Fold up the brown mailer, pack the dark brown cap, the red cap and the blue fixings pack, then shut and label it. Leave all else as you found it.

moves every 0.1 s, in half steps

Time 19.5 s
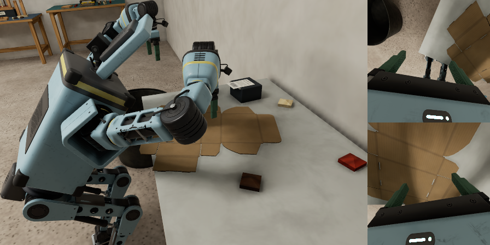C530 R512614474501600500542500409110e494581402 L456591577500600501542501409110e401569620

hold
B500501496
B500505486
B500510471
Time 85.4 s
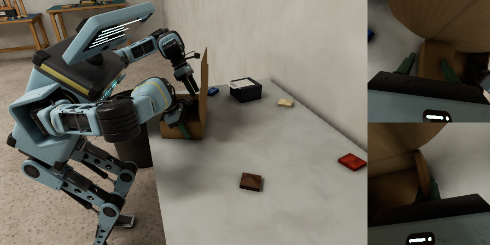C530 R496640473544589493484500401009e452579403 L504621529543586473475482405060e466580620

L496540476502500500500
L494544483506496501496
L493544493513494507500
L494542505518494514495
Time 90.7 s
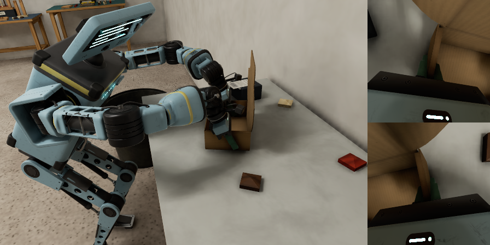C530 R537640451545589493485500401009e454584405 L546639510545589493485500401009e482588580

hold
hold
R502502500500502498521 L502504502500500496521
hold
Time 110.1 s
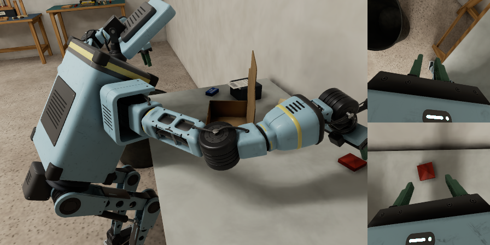C530 R617623417550583524544500410081e515595392 L443610608514598510558500419030e368579631

hold
hold
R516528514500498500500
R529558527500496500500e521506524
R535570531500496500500
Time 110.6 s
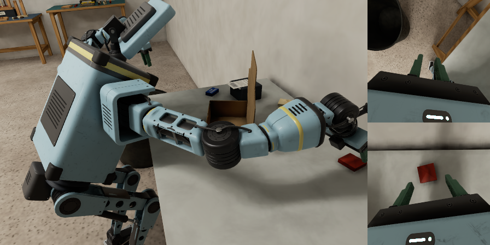C530 R621629420550583525545500411081e518596395 L443610608514598510558500419030e367579631

R535564525
R530554519
R524538514
R513520507
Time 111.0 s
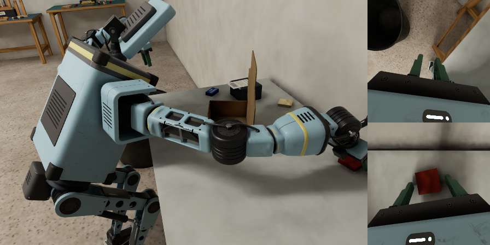C530 R627641424549583526546500411081e523599402 L443610608514598510558500419030e367579631

hold
hold
R498500500500500500493
R500500500
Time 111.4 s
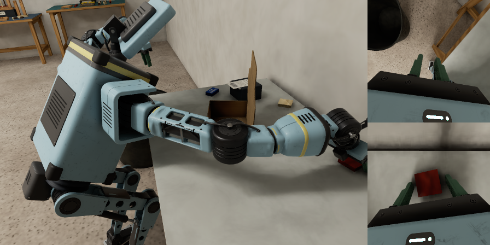C530 R628642424550583526546500411078e523600403 L443610608514598510558500419030e367579631

hold
R500500500500500500493
hold
R500500500500500500493
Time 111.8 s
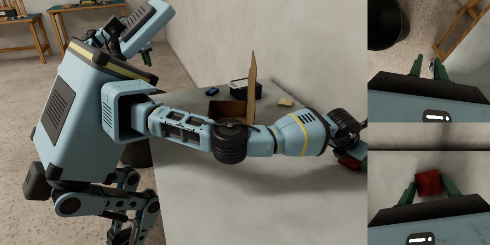C530 R628642424550583526546500411067e523600403 L443610608514598510558500419030e367579631

hold
R500500500500500500493
hold
hold
hold
R500500500500500500493
R500500500500500500504
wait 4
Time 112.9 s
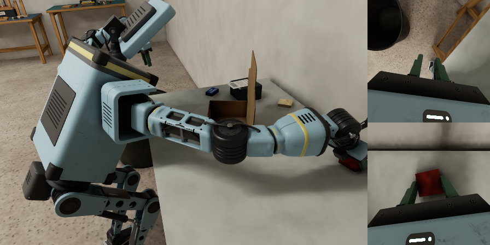C530 R628642424550583526546500411058e523600403 L443610608514598510558500419030e367579631

R500466500
R500432500
R498410500
R496406498
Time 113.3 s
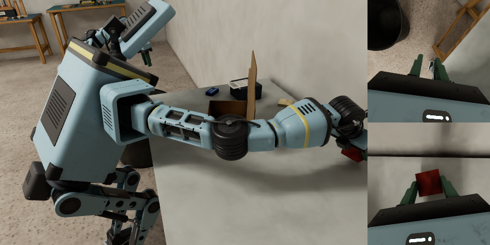C530 R628632424550583526546500411058e524596403 L443610608514598510558500419030e367579631

R479414492500502502500
R456434486500504502500
R427460479498506504500
R405486474499508506500
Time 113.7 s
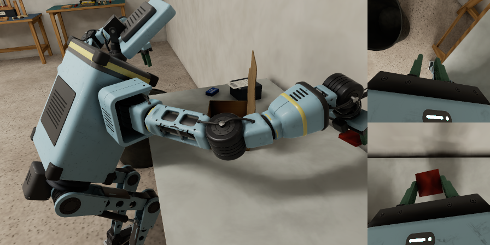C530 R618615422549584524543500410058e519593396 L443610608514598510558500419030e367579631

R392498471501510508500
R390502471501510508500
R390502471499510508500e421502432
R390502471499510510500e422508444
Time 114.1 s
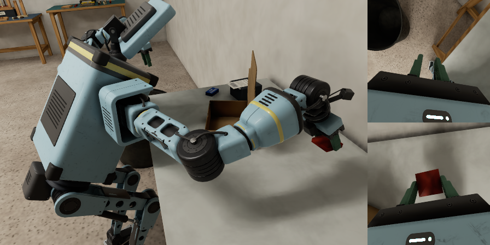C530 R598614416548586519536501407058e501593379 L443610607514598510558500419030e367579631

R392502471501510510500e423512452
R392504471501510508500
R390504471499510508500
R391500475499508508500
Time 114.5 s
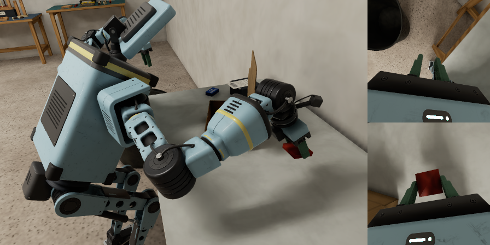C530 R571615409544588514528502404058e483595370 L443610607514598510558500419030e367579631

R390500485501508508500
R389500495501510508500e426512482
R390500505499510508500e432514487
R391500515499510508500e435508491
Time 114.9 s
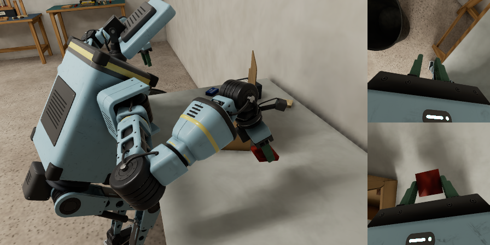C530 R548614408541591511520502402058e465598365 L443610608514598510558500419030e367579631

R394498523499510510500e441504492
R405498534501510510500e459502496
R433500555501512508500e500494500
R466500578499512508500e551480503
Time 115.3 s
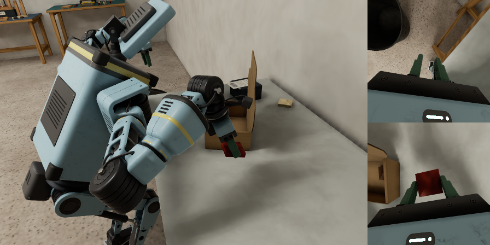C530 R528614415537593507511503401058e457598364 L443610607514598510558500419030e368579631

R496500597499510510500e602470514
R517502605499510508500e634470530
R527502608499510506500
R529500608499510506500
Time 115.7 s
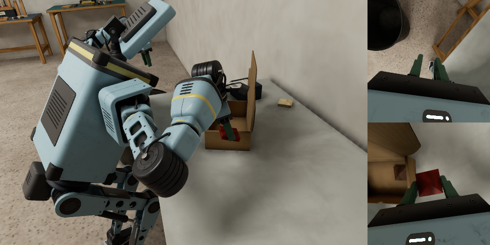C530 R530614437532595503503502400058e484592370 L443610608514598510558500419030e368579631

R527500608501510506500
R527500606501510506500
R527500606499510506500
R530500610499510506500e607510618
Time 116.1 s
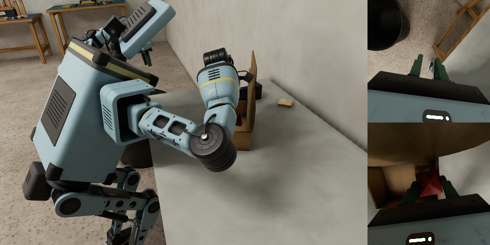C530 R537614461527596500495502400058e514594391 L443610607514598510558500419030e368579631

R528502610499510506500e584500616
R527500608498510504500e563480602
R525502602500510504500e546470594
R524508592500510504500e532464577
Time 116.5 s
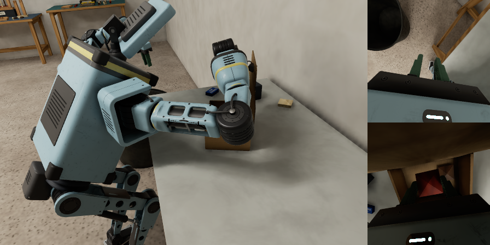C530 R543615484522597497487500401058e529590414 L443610608514598510558500419030e367578631

R517532567500506504500e517476548
R510558539e508504521
R504586516e502528498 Le502500500
R500600502e499538488
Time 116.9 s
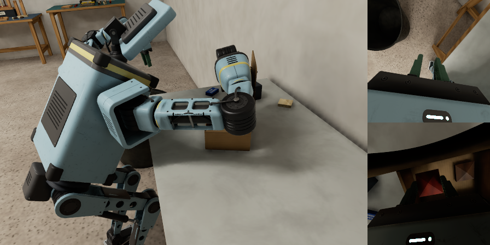C530 R545627494521598496484499401058e532590421 L443610608514599510558500419030e368579631

R500584498e496532484
R498564498500500500511e497522492
R500532500e498508496
hold
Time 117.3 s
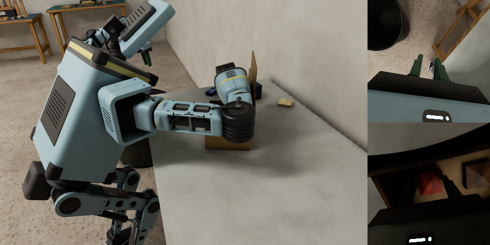C530 R545640494521598497484500401066e532595419 L443610608514598510558500419030e367578631

hold
hold
hold
hold
R500470500500494502500 L527502489498498502532
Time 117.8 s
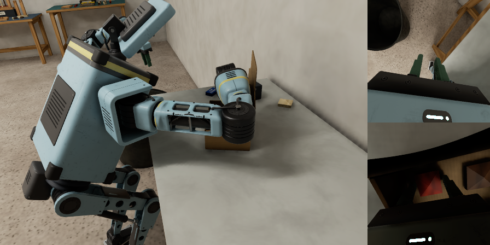C530 R545641494521598497484500401069e531595419 L443610608514598510558500419030e367578631

R500438500500488502500 L556506478498494502500
R502418500500484500500 L577510472498492502500
R502412500500482500492 L583510469496490502500
R500412496500482500500 L587510469496490504500
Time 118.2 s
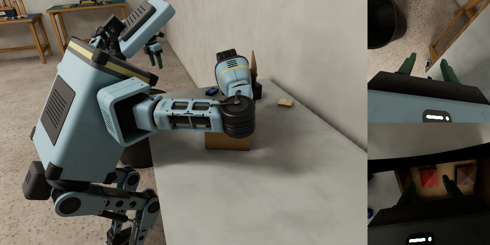C530 R545624494520598499495500400063e532590419 L458612602511599509563500422062e385575631

R494422485500482502500 L591508466496490504500e597480482
R487450457500482502500 L595510464496490502500
R480478428500482500500e469494431 L595508464496490502500
R475490410500480500500e457500412 L595508464496490502500
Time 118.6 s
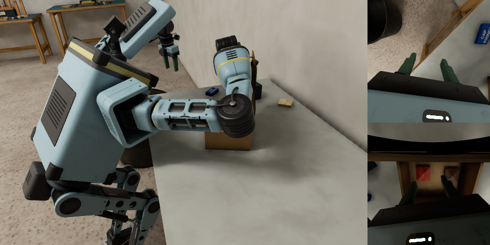C530 R543613485520598502509500400061e528587412 L478614594507600506568500427062e407572625

R470496405500480502500e448510407 L595510464498492502500
R470500401498480502500 L595512466498490502500
R472498400498480502500 L595508466496490502500
R470498401500480502500 L595510466496490502500
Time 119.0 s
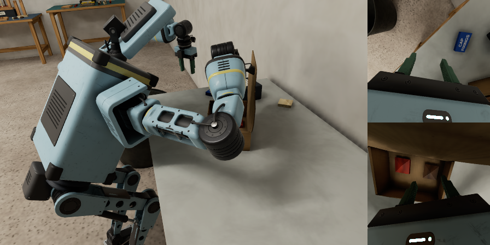C530 R536612464519598504525499403061e515590392 L499616586504600504574500432062e427572615

R470498401500480502500 L595510466496492502500
R470498401500480502500 L591508466496492502500e580504423
R472498402500480502500 L585508469498492502500
R472498402500480502500 L578506474498492500500
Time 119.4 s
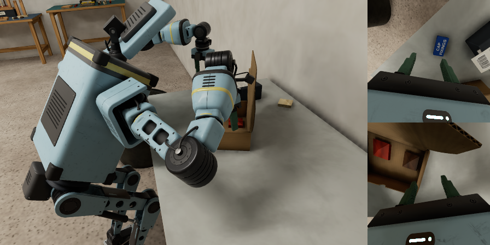C530 R529612442517598508539500408061e494595375 L519618578500600501578500437062e445574598

R470498405498480502500e396518448 L566506477498492500500
R472498408498480500500e389498457 L539502488
R475498410500480500500e384486466
R475496418500482500500e391476477
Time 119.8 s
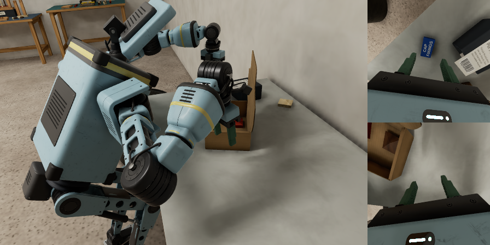C530 R523611421515598510552500415061e470596366 L528619574500600500580500440062e452576586

R479496434500486500500e414476489
R490498461498492500500e451484495
R497500486
hold
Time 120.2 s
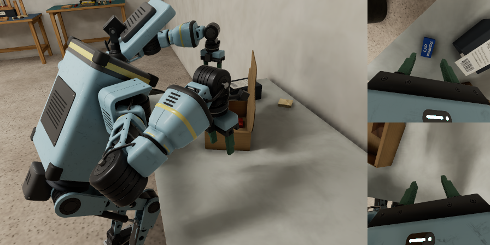C530 R520611412514598510558500419061e458592364 L527619575500600500580500440062e452576587

hold
L496534500
L496570502500498500500
L496588504
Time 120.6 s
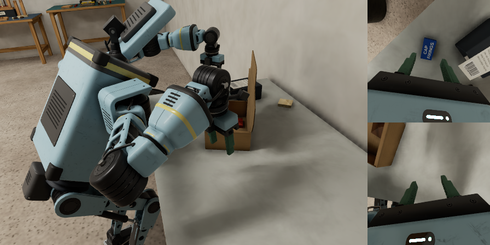C530 R520611412514598510558500419061e458592364 L527626575500600500580500441062e452580589

L496580502e496532519
L498566500
L498548500
L500526500
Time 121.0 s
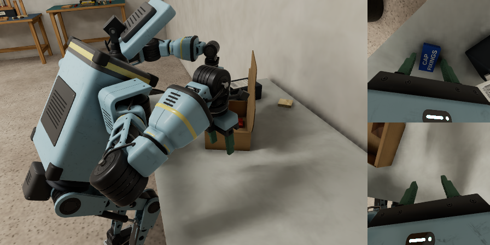C530 R520611412514598510558500419061e458592364 L527640575500600500581500441062e451586592

hold
hold
L500500500500500500496
L500500500
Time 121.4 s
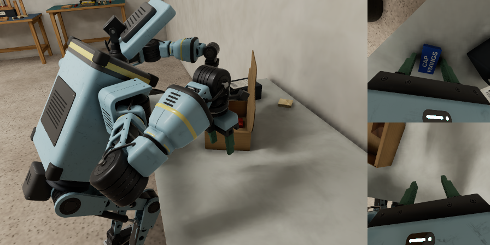C530 R520611412514598510558500419061e458592364 L527642575500600500581500441058e451587592

L500500500500500500496
L500500500500500500496
hold
L500500500500500500496
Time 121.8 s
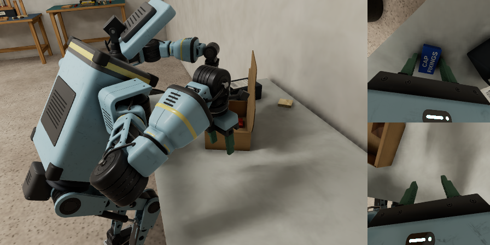C530 R520611412514598510558500419061e458592364 L527642575500600500581500441050e451587592

hold
L500500500500500500496
hold
L500500500500500500496
